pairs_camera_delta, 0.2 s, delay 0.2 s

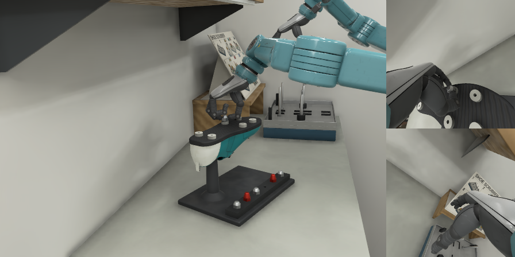R 340 -273 1297, 5 96 28, -88 -9 47, 96, tips 15 -12 123, 21 106 124, 4 106 125. L 90 -19 1033, 5 96 27, 100 -4 -5, 6, tips 18 -31 106, 18 -61 107, 7 -43 70. Base. Camera 470, -5 -96 -28

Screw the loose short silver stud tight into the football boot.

R: position x=+0 y=+0 z=+0 | L: position x=-2 y=+0 z=+1 rotation rx=+2.8 ry=+47.9 rz=+13.7 grip=-6 thumb thumb_x=+0 thumb_y=-5 thumb_z=-2 index index_x=+0 index_y=+6 index_z=-2 middle middle_x=+0 middle_y=+0 middle_z=-4 | base forward=+0 left=+0 turn_left=+0.0
